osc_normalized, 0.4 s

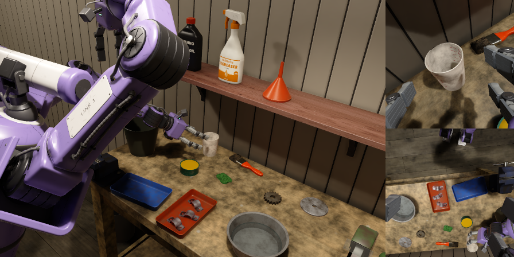R 339 -5 586, 0 0 -100, 0 100 0, 128. L 777 278 118, 84 -7 -54, -12 -99 -6, 104. Camera 46 -829 881, 47 74 -48, 85 -52 4

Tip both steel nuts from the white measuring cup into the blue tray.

[0.000, 0.000, 0.000, 0.000, 0.000, 0.000, -1.00, 0.102, 0.004, -0.059, 0.009, -0.023, 0.141, -0.62]
